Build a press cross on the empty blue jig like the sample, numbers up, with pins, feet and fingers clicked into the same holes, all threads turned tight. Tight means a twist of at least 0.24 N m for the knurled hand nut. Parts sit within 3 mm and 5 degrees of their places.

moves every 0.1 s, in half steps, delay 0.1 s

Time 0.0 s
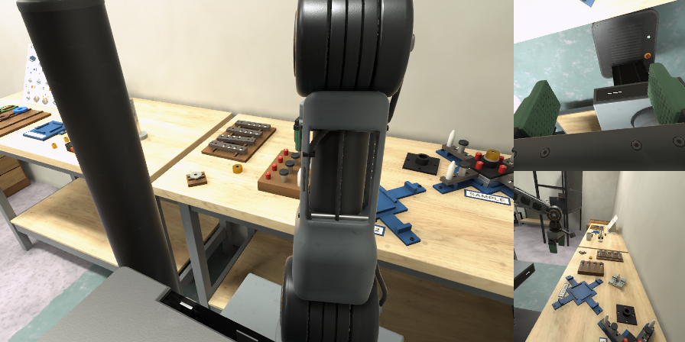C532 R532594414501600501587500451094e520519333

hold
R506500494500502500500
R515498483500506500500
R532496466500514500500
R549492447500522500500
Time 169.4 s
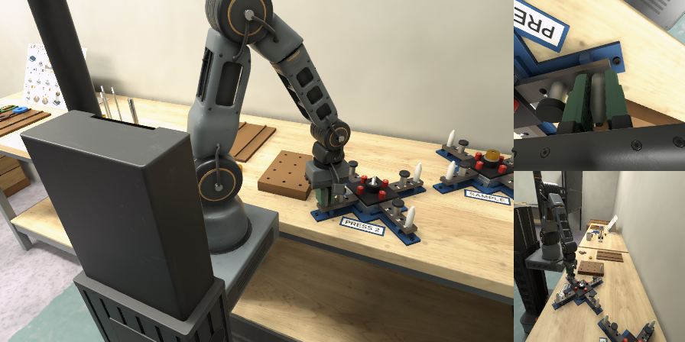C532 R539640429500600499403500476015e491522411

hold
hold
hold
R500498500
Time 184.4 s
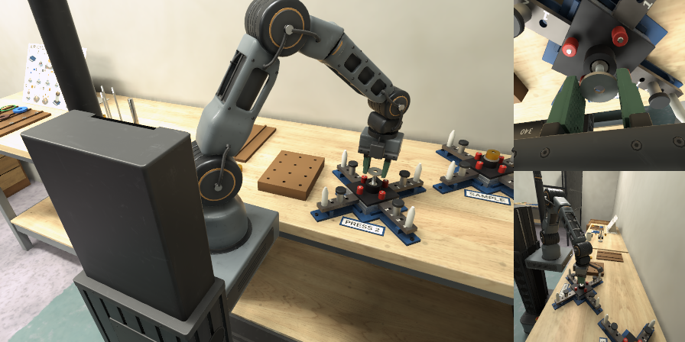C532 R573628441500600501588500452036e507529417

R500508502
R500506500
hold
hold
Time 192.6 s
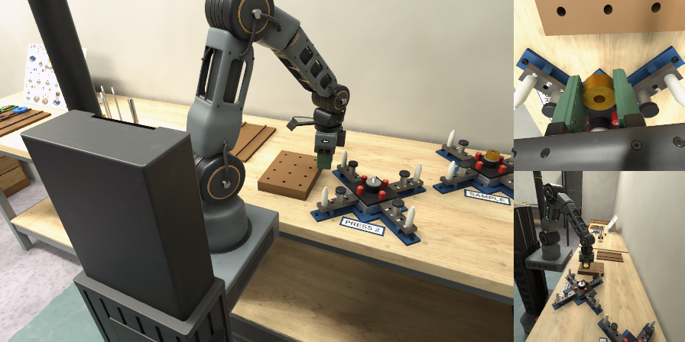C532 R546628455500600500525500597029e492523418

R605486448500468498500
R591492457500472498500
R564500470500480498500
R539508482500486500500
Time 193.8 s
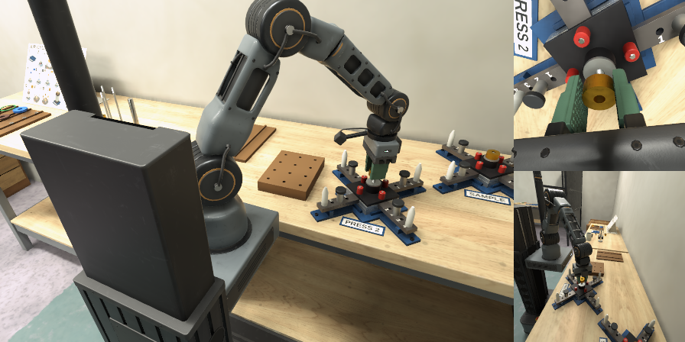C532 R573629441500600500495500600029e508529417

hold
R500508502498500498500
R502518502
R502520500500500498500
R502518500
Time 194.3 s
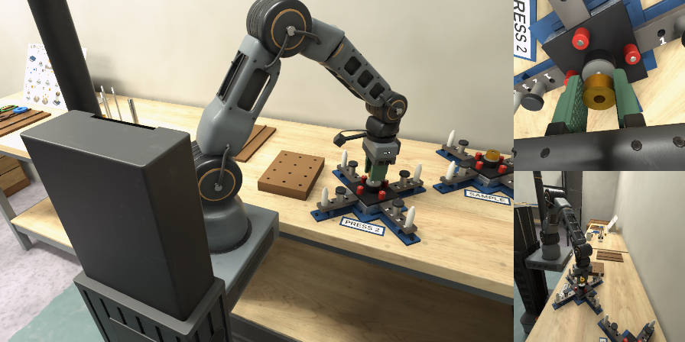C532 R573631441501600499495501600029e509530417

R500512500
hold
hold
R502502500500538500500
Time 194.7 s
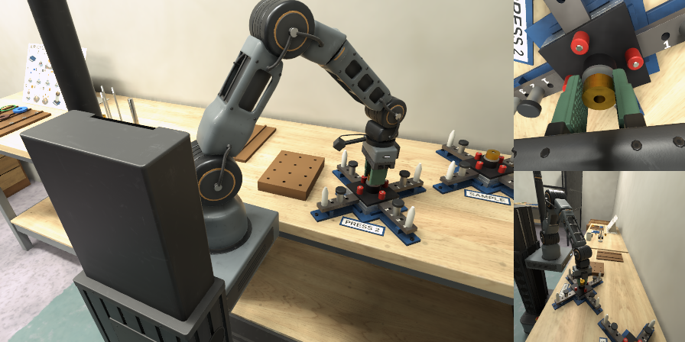C532 R573633441501600500495500600029e510530418

R502502500500576500500
R502502500500598500500
R502502500498608500500
R500502500498612500500
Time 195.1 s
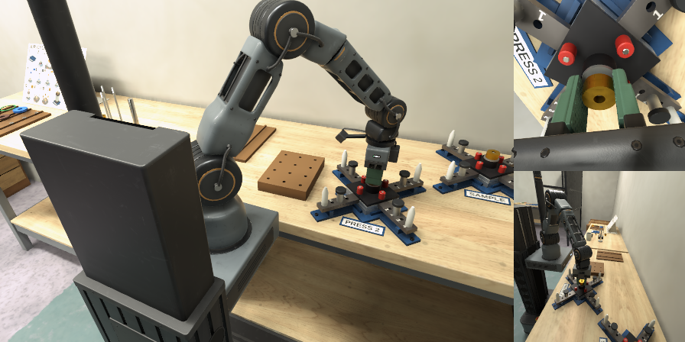C532 R573633441501600499549500587029e510530418

R500502500498612500500
R500502500498612500500
R500502500498612502500
R500502500498614502500
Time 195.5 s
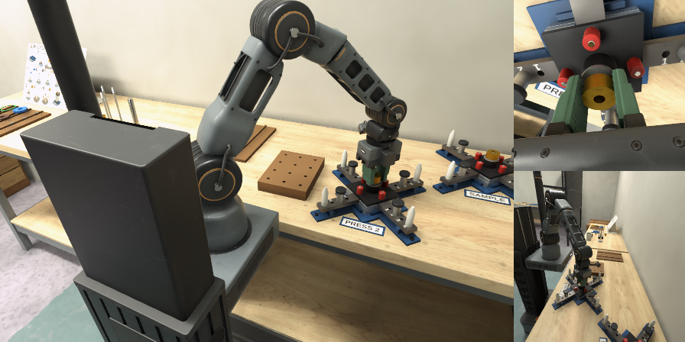C532 R573633441501600499595500533029e510530418

R500502500498614502500
R500502500498612502500
R500502500498612502500
R500502500498612502500
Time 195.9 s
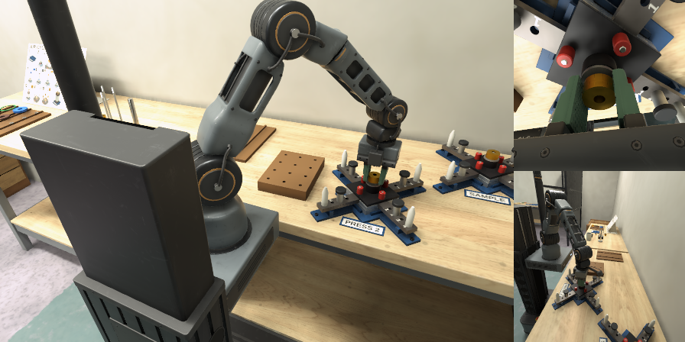C532 R573633441500600499582500442029e510531418

R500502500500612502500
R500502500500612502500
R500502502500610502500
R500502502500612502500
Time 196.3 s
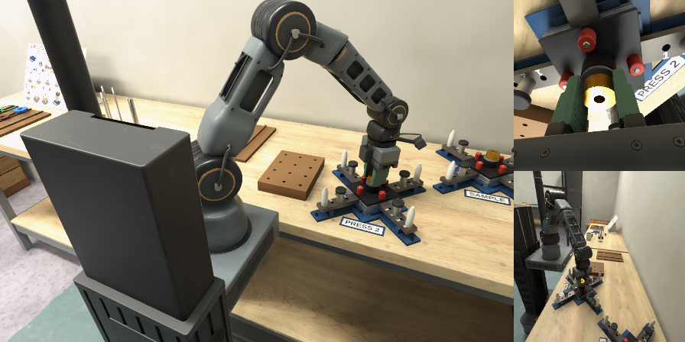C532 R573633441499600500512500401029e510531418

R500502502500612502500
R500502502500612502500
R500502502500612502500
R500502502500612502500
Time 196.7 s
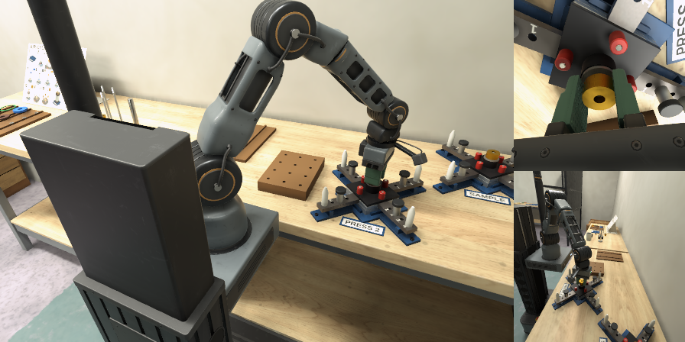C532 R573633441500600501435500424029e510531418

R500502502500612500500
R500502502500610500500
R500502502500610502500
R500502502500612502500
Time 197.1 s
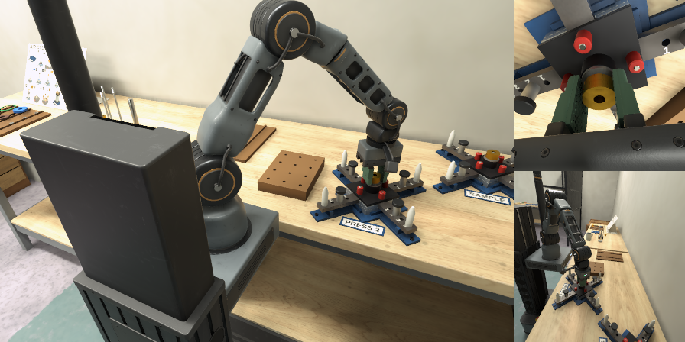C532 R573633441501600502400501497029e510530417

R500502502500612500510
R500502502500602500500
R500502502500586502500
R502502500500554502500
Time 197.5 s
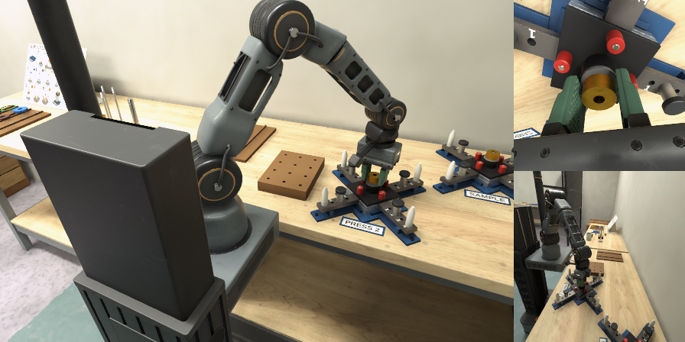C532 R573634441502600501427500568038e510530417

R502500500
hold
hold
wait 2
R500500500500462500500
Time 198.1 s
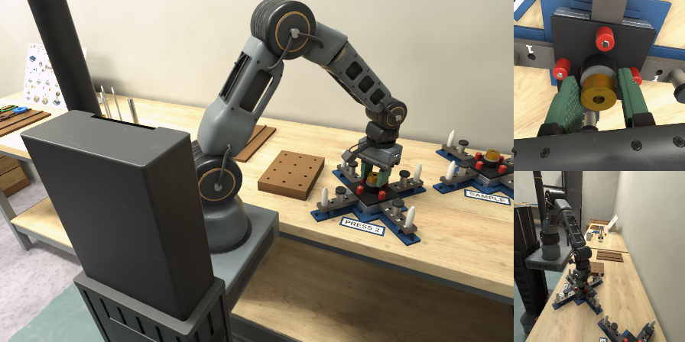C532 R573634441501600501439500579039e510531418

R500500500500424500500
R500500500500404500500
R500500500500394500500
R500500500502390500500
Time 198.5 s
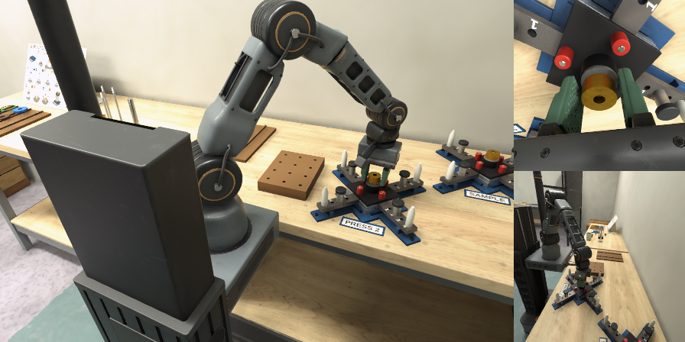C532 R573634441501600501410500543039e510531418

R500500500502390500500
R498500500502388500500
R498500500500388500500
R500500500500388500500
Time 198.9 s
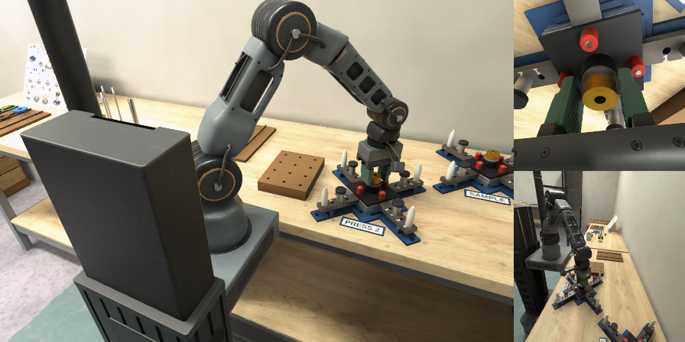C532 R573634441500600501404500473039e511531418

R500500500502388500500
R500500500502390500500
R500500500500390500500
R500500500500388500500
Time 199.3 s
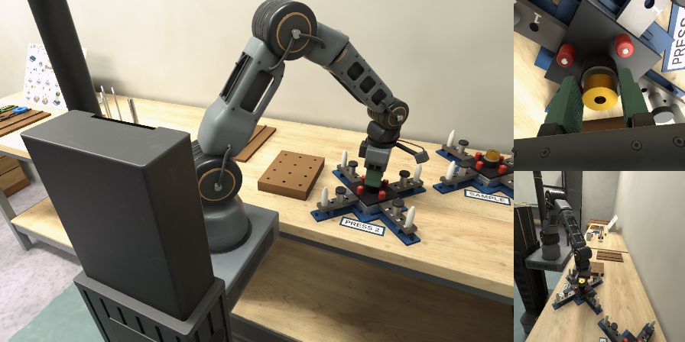C532 R573634441499600501465500406039e511531418

R500500500500388500500
R500500498502388500500
R500500500502388500500
R500500500500390500500
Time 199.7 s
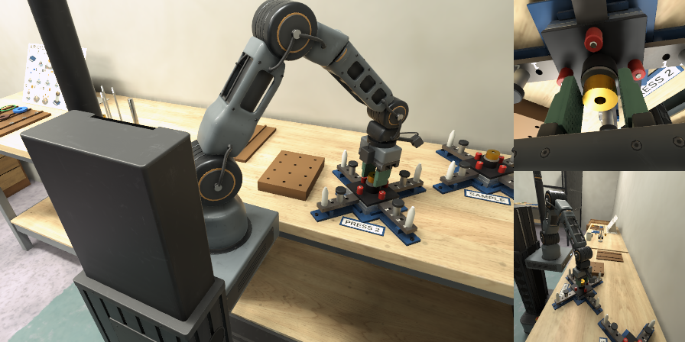C532 R573634441499600500546500411039e511531418

R500500500500390500500
R500500500500388500500
R500500500502388500500
R500500500502390500500
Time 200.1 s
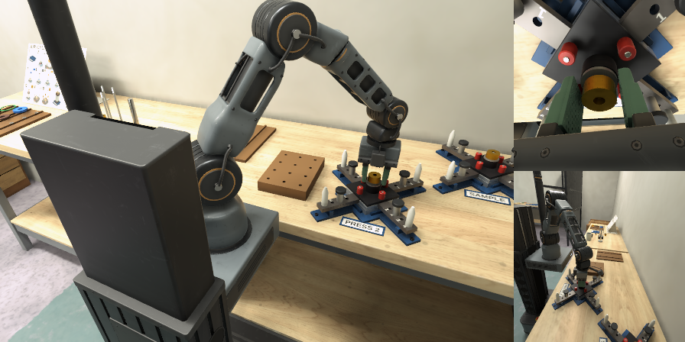C532 R573634441499600498597500474039e511531418

R500500498500390500500
R500500500500388500500
R500500500500388500500
R500500500502388500500
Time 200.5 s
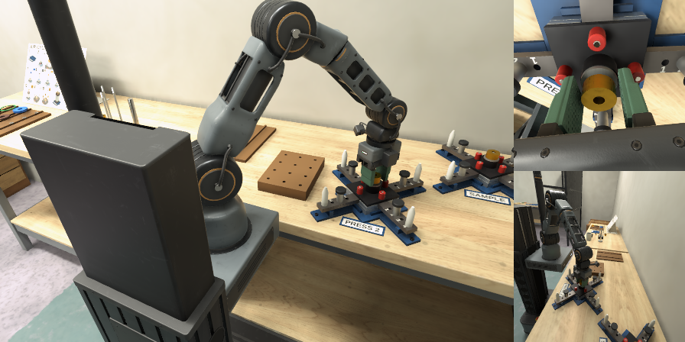C532 R573634441500600498584501554039e510531418

R500500500502390500490
R500498500502398498500
R500498500500420498500
R500500500500484500500
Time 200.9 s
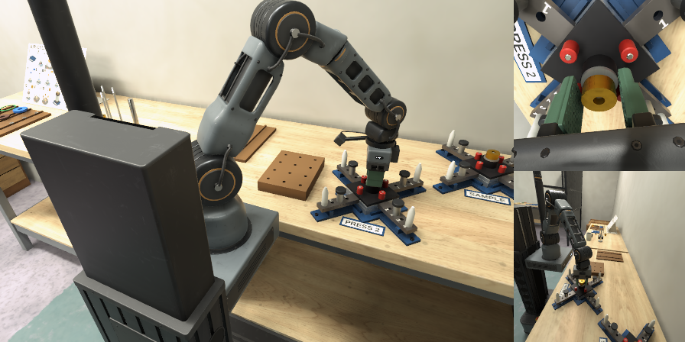C532 R573634441501600500519500598038e510530418

R500500500500552502500
R500500500500592500500
R500500500498608500500
R500500500498612500500
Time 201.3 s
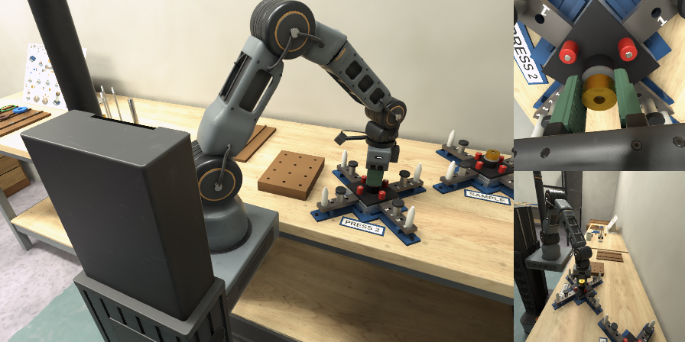C532 R573634441501600500541500591031e510530418

R500500500500612500500
R500500500500612500500
R500500500498612502500
R500500500498610502500
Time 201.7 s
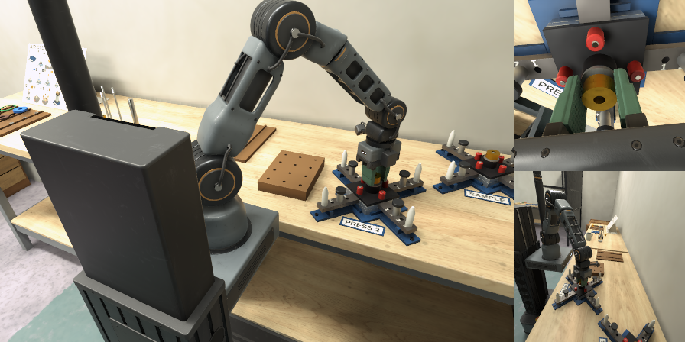C532 R573634441501600499595500531031e510531418

R500500500500612500500
R500500500500612500500
R500500500500612500500
R500500502500612500500
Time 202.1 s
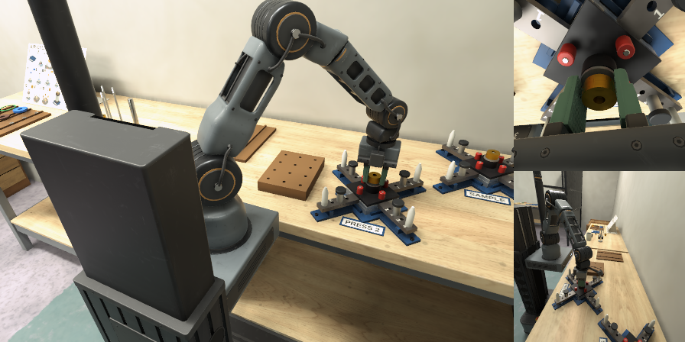C532 R573634441500600499592500460031e511531418

R500500502500612502500
R500500502500612502500
R500502502498612500500
R500502502498612500500
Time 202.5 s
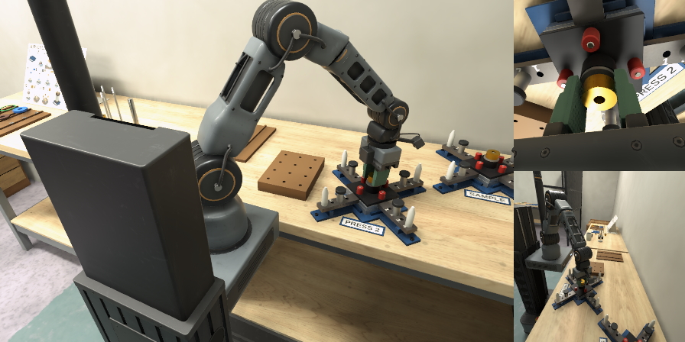C532 R573634441498600500522500402031e511531418

R500500502500612500500
R500500502500610500500
R500500502500610500500
R500500502500612500500
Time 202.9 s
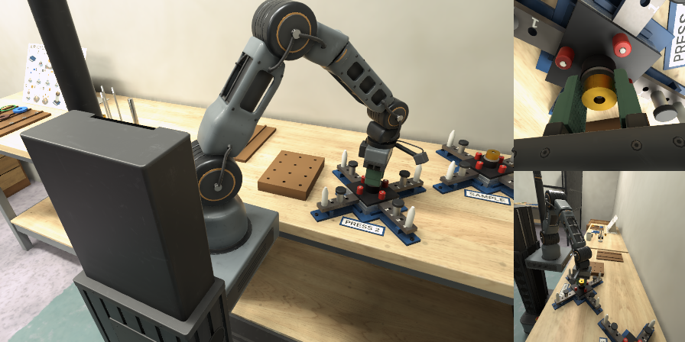C532 R573634441499600501442500418031e511531418

R500500502500612500500
R500500502500612500500
R500500502498612500500
R500500502498612500500
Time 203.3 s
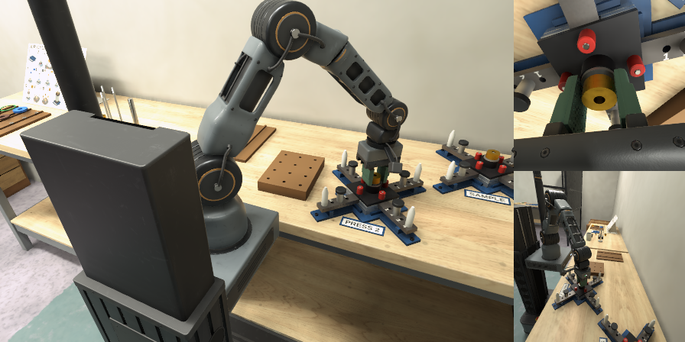C532 R573634441500600502403501478031e510531417

R500500502500610500507
R500500502500602500500
R500500502500588500500
R500500502500554500500
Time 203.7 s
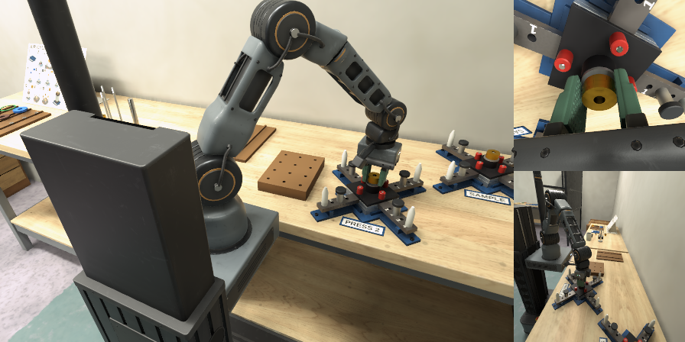C532 R573634441501600501422500563031e510530418

hold
hold
hold
hold
hold
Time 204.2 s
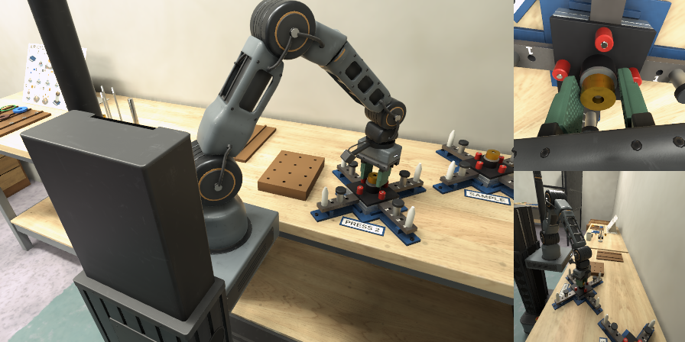C532 R573634441501600501440500580038e510530418

R500500500500462500500
R500500500500424500500
R500500500500404500500
R500500500502394500500
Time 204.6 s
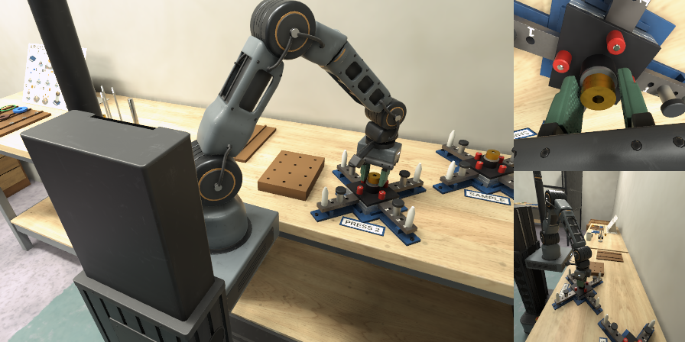C532 R573634441501600501415501553038e510530418

R500500500502390500500
R500500500500388500500
R500500500500388500500
R500500500500388500500
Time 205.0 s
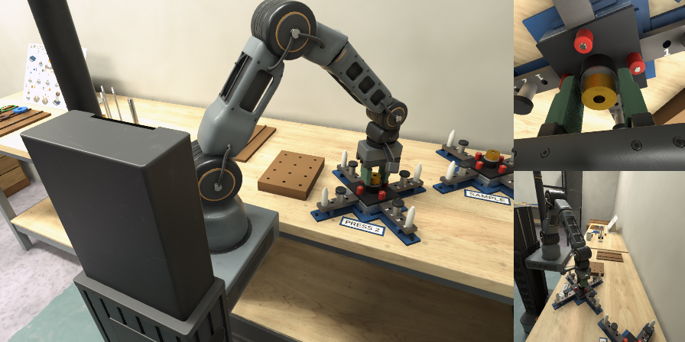C532 R573634441500600501404500474038e510531418

R500500500500388500500
R500500500502388500500
R500500500502388500500
R500500498500388500500
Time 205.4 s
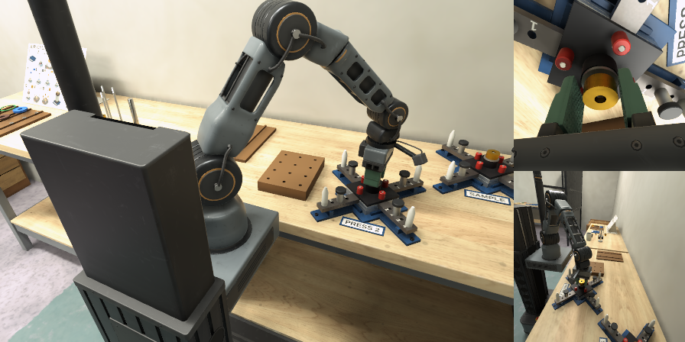C532 R573634441499600501446500416038e511531418

R500500500500388500500
R500500500500388500500
R500500500500388500500
R500500500500388500500
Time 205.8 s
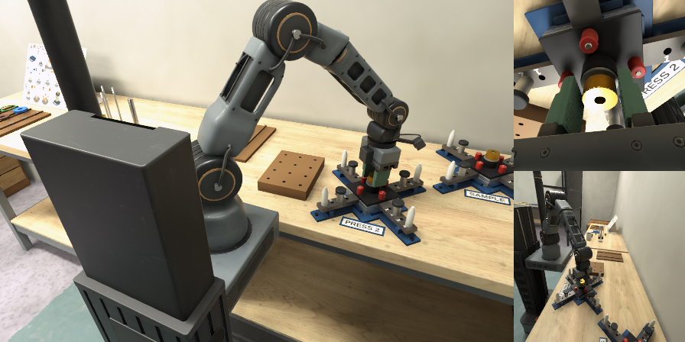C532 R573634441499600500526500404038e511531418

R500500500500390500500
R500500500502390500500
R500500500502388500500
R500500498500388500500
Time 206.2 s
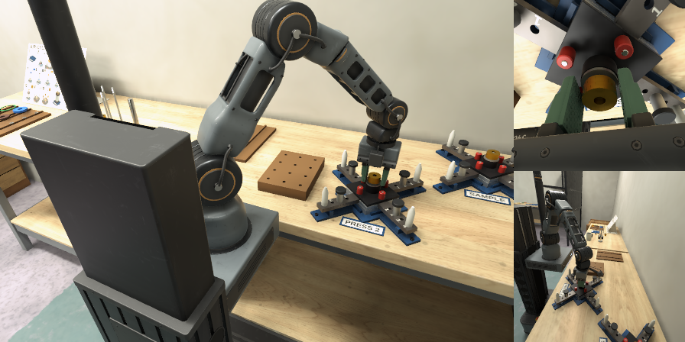C532 R573634441499600499593500464038e511531418

R500500500500388500500
R500500500500388500500
R500500500500388500500
R500500500502388500500
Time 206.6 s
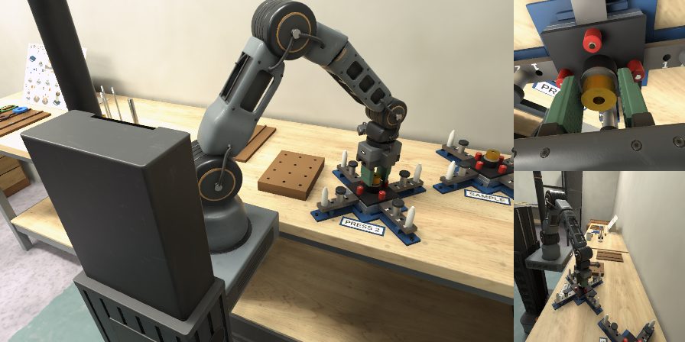C532 R573634441500600498589501545038e511531418

R500500500502388500500
R500500500500390500490
R500500500500398500500
R500500500502418500500
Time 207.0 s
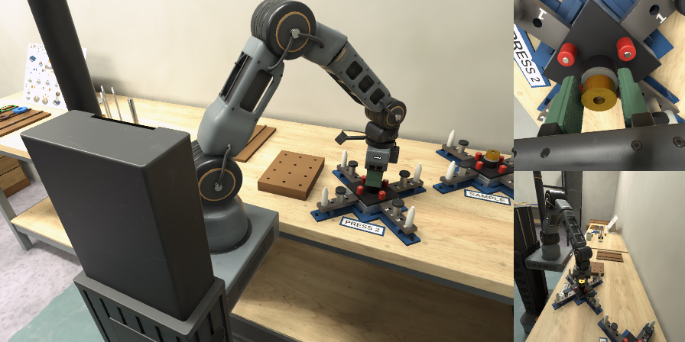C532 R573634441501600499537501593038e510531418

R502500500500484500500
R502500500500554500500
R502500500500594498500
R502500500498608498500
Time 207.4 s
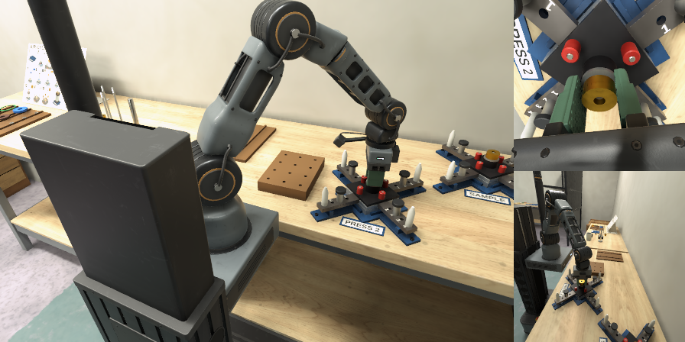C532 R573634441501600500531500595032e510531418

R502500500498612500500
R500500500500612500500
R500500500500614500500
R500500500498612502500
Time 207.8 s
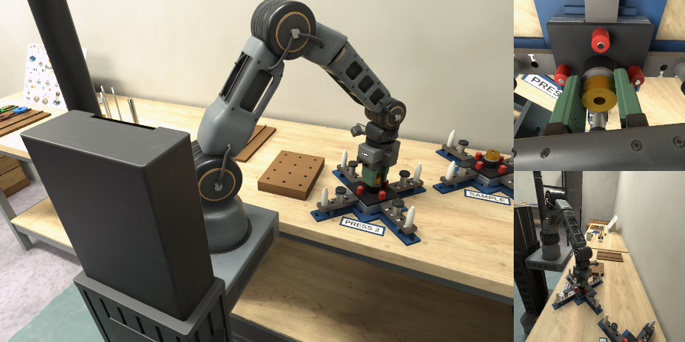C532 R573634441501600499591500542032e510531418

R500500500498612502500
R500500500500612500500
R500500500500612500500
R500500500500612502500
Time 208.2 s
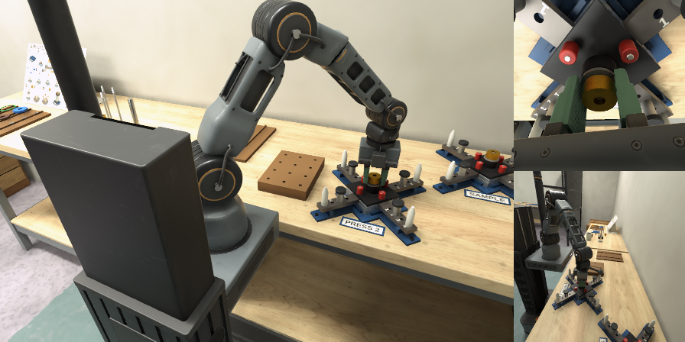C532 R573634441500600499592500461032e511531418

R500500500500612502500
R500500500500612500500
R500500502500612500500
R500500502500612502500
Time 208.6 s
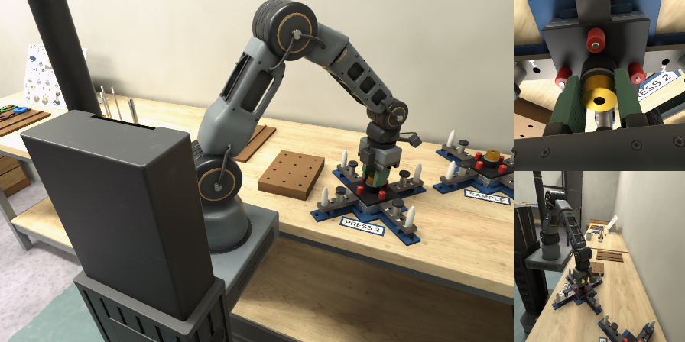C532 R573634441499600500532500405032e511531418

R500500502500610500500
R500500502500610500500
R500500502500612500500
R500500502500612500500
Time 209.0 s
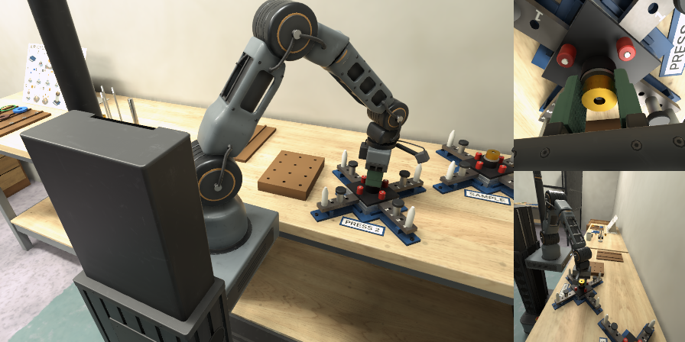C532 R573634441499600501452500412032e511531418

R500500502500612500500
R500500502498612500500
R500500502498612502500
R500500502500610500500
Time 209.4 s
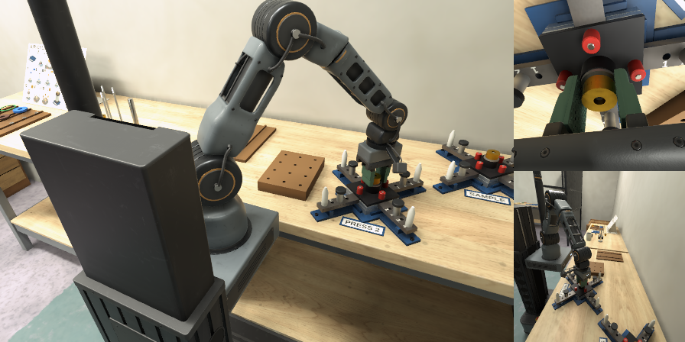C532 R573634441500600501403500477032e511531418

R500500502500610500500
R500500502500610500510
R500500502500604500507
R502500502500588500500
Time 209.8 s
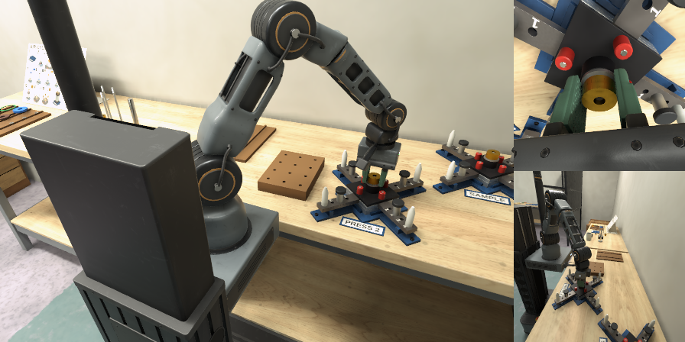C532 R573634441501600501417500555032e510531418

R502500502500552500500
R500500502500518500500
hold
hold
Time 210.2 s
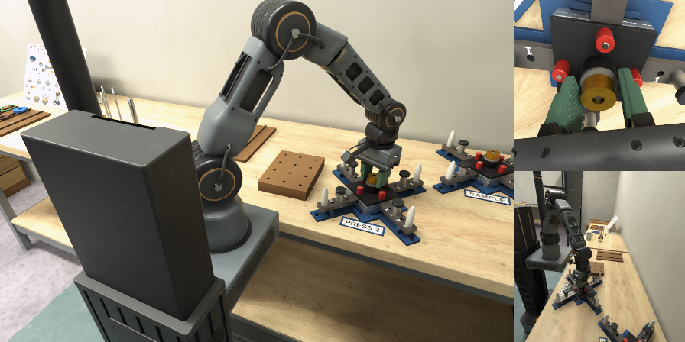C532 R573635441502600501439500579039e510531418

hold
hold
R500500500500464500500
R500500500500424500500
R500500500500402500500
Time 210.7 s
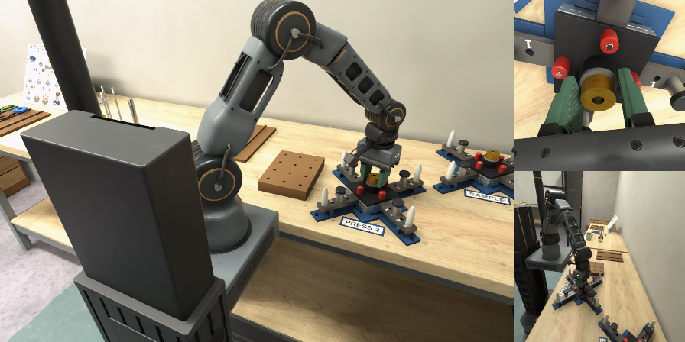C532 R573635441501600501425500567039e510531418

R500498500500394500500
R500500500500390500500
R500500500500388500500
R500500500500388500500
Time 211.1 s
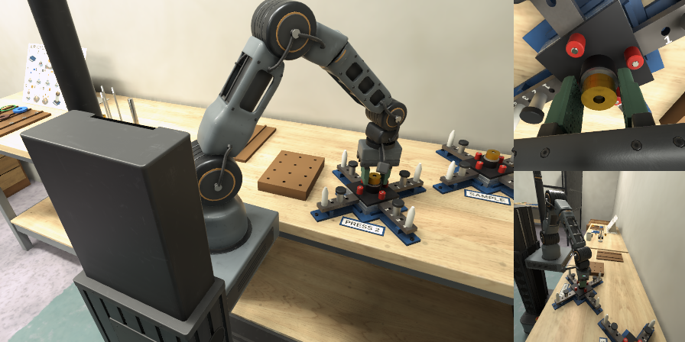C532 R573634441501600501400501493039e510531418

R500500500502390500500
R500500500502388500500
R500500500500388500500
R500500500500388500500
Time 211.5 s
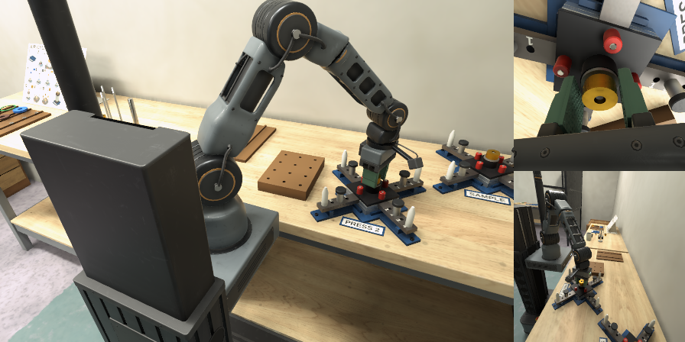C532 R573634441499600501438501422039e511531418

R500500500500390500500
R500500498500388500500
R500500500500388500500
R500500500500388500500
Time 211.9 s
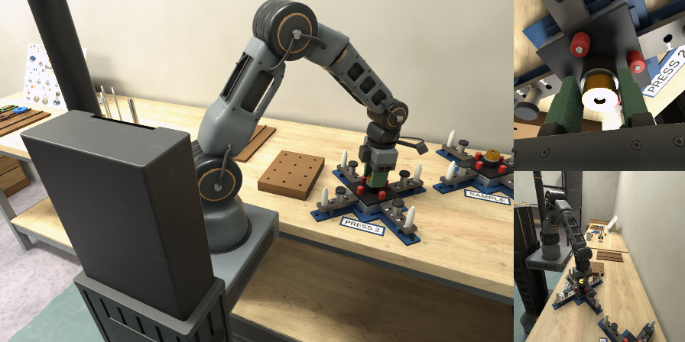C532 R573634441499600500506500400039e511531418

R500500500500390500500
R498500500500390500500
R500500500500388500500
R500500500502388500500
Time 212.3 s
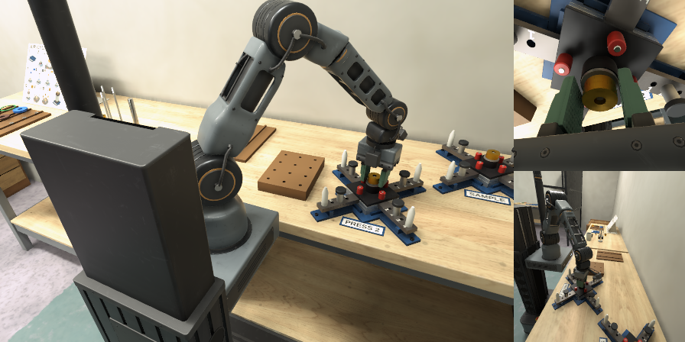C532 R573634441499600499578500437039e511531418

R500500500502390500500
R500500498500390500500
R500500500500388500500
R502500500500388500500
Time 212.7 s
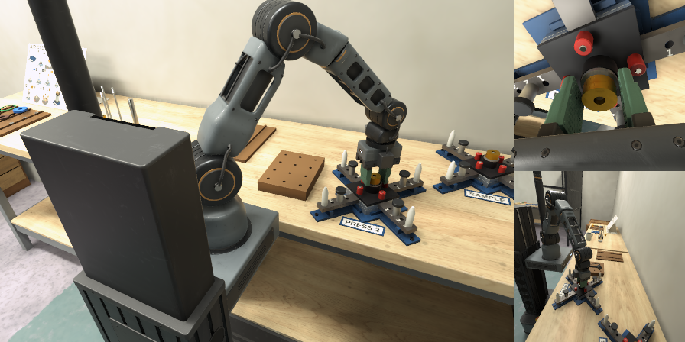C532 R573634441500600499597500525039e511531418

R502500500500388500500
R500500500500388500500
R500500500502390500490
R500498500502398500500
